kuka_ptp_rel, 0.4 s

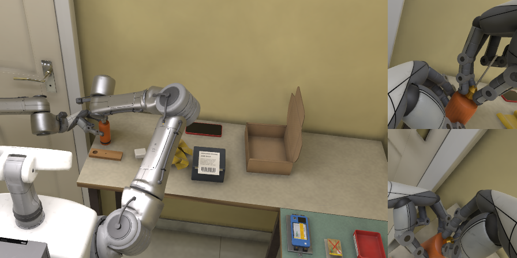R joints 114 40 -107 101 78 -49 72, 696 8 123, -4 -7 -100, 94 34 -6, 5, tips 17 39 134, 26 60 135, 6 60 136, -11 47 60. L joints 86 56 -92 93 -127 7 -64, 697 16 70, 3 -87 -50, -100 -2 -1, 33, tips 15 -26 134, 26 -76 135, 6 -75 135, -11 -47 60. Torso joints 552. Base. Camera -602 -423 1241, 76 5 -65, 12 -99 6

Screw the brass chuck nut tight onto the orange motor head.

R: PTP_REL {A1 4.36, A2 -9.68, A3 -2.81, A4 -5.31, A5 6.48, A6 -20.03, A7 33.10}
R: GRIP(0.0)
R: SET_thumb({thumb_x -0.1, thumb_y 0.4, thumb_z 0.3})
L: PTP_REL {A1 -0.05, A2 -0.04, A3 0.01, A4 -0.05, A5 -0.02, A6 -0.02, A7 -0.02}
L: GRIP(18.5)
